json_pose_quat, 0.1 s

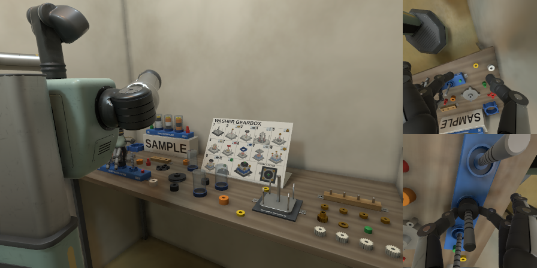R 503 107 883, -5 -1 -100, -100 0 5, 32, tips 0 -28 145, 23 81 144, 0 21 146, -23 80 144. L 462 402 1090, 0 0 -100, 70 71 0, 61, tips 0 41 145, 23 -102 129, 0 -39 146, -23 -99 133. Base. Camera -549 -564 1291, 95 21 -22, 21 -98 -3
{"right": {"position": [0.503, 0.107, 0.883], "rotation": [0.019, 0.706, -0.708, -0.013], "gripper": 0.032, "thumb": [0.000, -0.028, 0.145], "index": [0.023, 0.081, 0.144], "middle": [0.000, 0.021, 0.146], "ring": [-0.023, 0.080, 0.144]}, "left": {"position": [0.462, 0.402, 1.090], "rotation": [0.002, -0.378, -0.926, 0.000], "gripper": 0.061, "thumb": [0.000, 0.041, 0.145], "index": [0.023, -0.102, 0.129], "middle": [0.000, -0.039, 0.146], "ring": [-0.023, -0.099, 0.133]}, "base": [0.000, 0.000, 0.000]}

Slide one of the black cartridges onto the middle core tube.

{"right": {"rotation": [0.019, 0.709, -0.705, -0.013], "gripper": 0.017, "thumb": [0.000, -0.027, 0.145], "index": [0.023, 0.082, 0.144], "middle": [0.000, 0.019, 0.146]}, "left": {"gripper": 0.062, "ring": [-0.023, -0.103, 0.129]}}
